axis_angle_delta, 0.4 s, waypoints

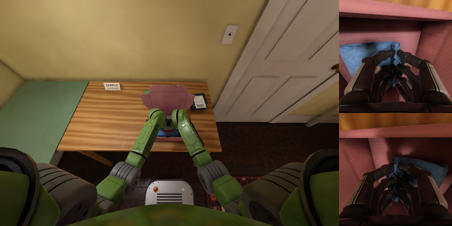R 533 -32 32, 36 9 -93, -93 0 -36, 2, tips 19 -6 146, 18 12 146, -18 6 148, -18 -7 145. L 535 44 32, 36 -9 -93, 93 1 36, 1, tips 18 9 145, 18 -8 146, -18 -5 147, -18 9 146. Base. Head 0 57. Camera 102 0 836, 54 0 -84, 0 -100 0

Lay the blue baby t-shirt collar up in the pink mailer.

right position: -0.3 0.0 -0.2; rotation: -0.05 -1.00 0.04 1.0; gripper: 0.0; thumb: -0.1 2.8 -1.8; index: 0.0 -3.9 -2.6; middle: 0.0 -4.1 -3.1; ring: 0.0 3.6 -2.5
left position: -0.4 0.1 -0.2; rotation: -0.03 -0.93 -0.38 1.0; gripper: 0.0; thumb: 0.0 -2.5 -1.5; index: 0.0 3.9 -2.7; middle: 0.0 4.0 -3.0; ring: 0.0 -4.0 -2.7
base: 0.0 0.0 0.0
head: 0.1 0.0
